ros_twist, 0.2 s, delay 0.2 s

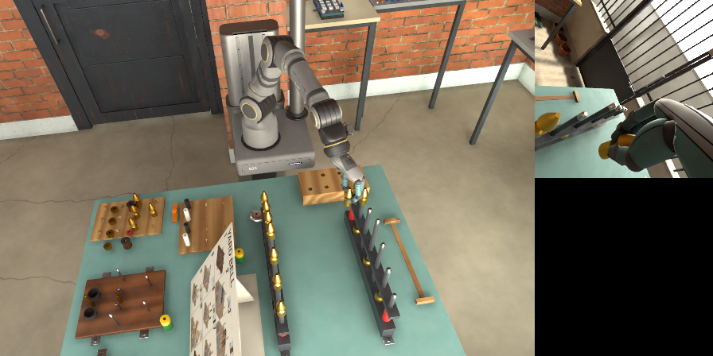R 564 190 277, 15 -7 -99, 89 45 10, 6, tips 13 30 104, 19 47 104, 6 51 105. Base. Camera 1213 -54 1070, -68 4 -73, 11 99 -5

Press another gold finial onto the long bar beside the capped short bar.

twist: {linear: {x: 0.009, y: 0.054, z: -0.012}, angular: {x: 0.02, y: -0.03, z: 0.05}}
gripper: {position: 0.000}
thumb: {thumb_x: 0.000, thumb_y: 0.000, thumb_z: 0.000}
index: {index_x: 0.000, index_y: 0.000, index_z: 0.000}
middle: {middle_x: 0.000, middle_y: 0.000, middle_z: 0.000}
cmd_vel: {linear: {x: 0.000, y: 0.000}, angular: {z: 0.00}}
